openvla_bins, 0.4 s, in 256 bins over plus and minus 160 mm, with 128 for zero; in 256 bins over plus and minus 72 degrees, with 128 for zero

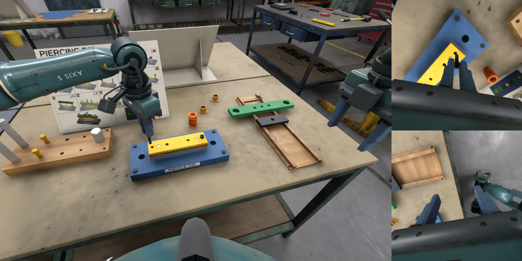R 331 5 383, 1 74 67, 26 65 -71, 68. L -137 1 503, 0 73 68, -70 -49 52, 12. Base. Head 0 43. Camera 478, 0 -73 -68

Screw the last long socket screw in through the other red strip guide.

128 128 128 128 128 128 157 130 129 128 128 127 128 1 128 128 128 128 128
